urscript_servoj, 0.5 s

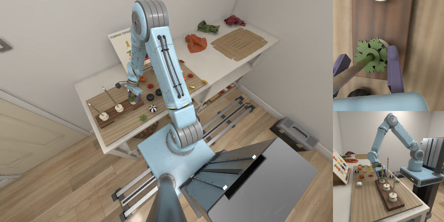R joints 12 43 15 115 26 44 30, 493 93 77, -14 53 -84, 97 26 0, 60. Torso joints 555. Camera -8 147 702, 37 -27 -89, -58 -81 0
servoj([0.2117, 0.7495, 0.2559, 2.0145, 0.4490, 0.7744, 0.5295])
rq_move(42)
set_torso([0.555])

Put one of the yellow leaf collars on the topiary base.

servoj([0.2050, 0.7532, 0.2515, 1.9969, 0.4403, 0.7867, 0.5369])
